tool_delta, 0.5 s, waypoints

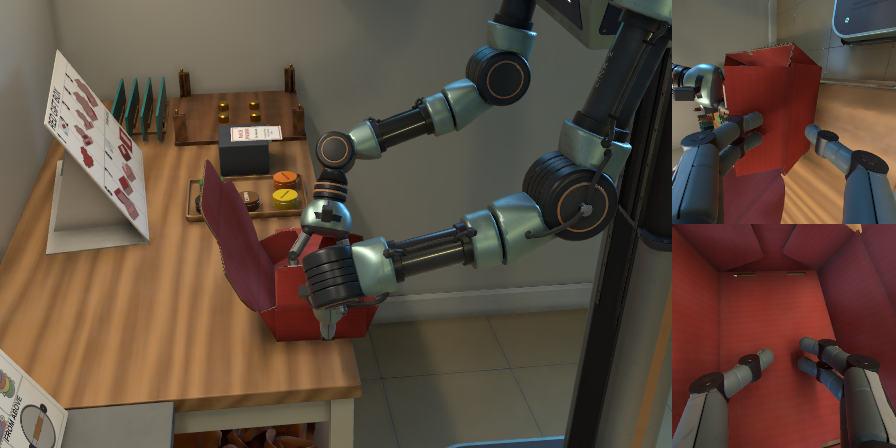R -32 813 1203, -14 79 -59, -99 -15 3, 26, tips 0 -20 143, 12 24 146, -12 22 145. L -17 743 1051, -6 68 73, 6 74 -67, 45, tips 0 31 145, 12 -31 147, -12 -31 147. Base. Camera 834, 0 50 87, 100 0 0

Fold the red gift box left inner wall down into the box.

R495494507502499501507t500494502i500500500m500502502 L498549458501500500499t500500500i500500500m500501500 B500500500
